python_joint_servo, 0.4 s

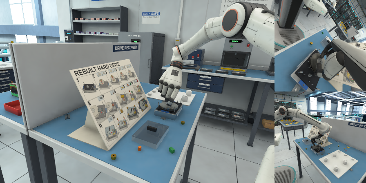R joints 33 60 54 -17 120 159, 615 -262 46, 15 11 -98, -49 87 2, 13, tips 25 42 155, 25 88 157, 9 64 89, -15 61 79, -32 59 72. Torso joints 590. Base. Camera 182 433 369, 66 -69 -31, -71 -70 4
arm.servo_j([0.581, 1.051, 0.938, -0.290, 2.098, 2.777])
arm.gripper.move(0.013)
arm.move_thumb(0.025, 0.042, 0.155)
arm.move_index(0.025, 0.088, 0.157)
arm.move_middle(0.009, 0.064, 0.089)
arm.move_ring(-0.015, 0.061, 0.079)
arm.move_little(-0.032, 0.059, 0.072)
torso.move(0.590)
base.move(0.000, 0.000, 0.000)

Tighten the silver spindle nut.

arm.servo_j([0.557, 1.073, 0.838, -0.463, 2.285, 2.608])
arm.gripper.move(0.031)
arm.move_thumb(0.022, 0.028, 0.161)
arm.move_index(0.022, 0.104, 0.161)
arm.move_middle(0.009, 0.063, 0.097)
arm.move_ring(-0.014, 0.058, 0.088)
arm.move_little(-0.031, 0.056, 0.079)
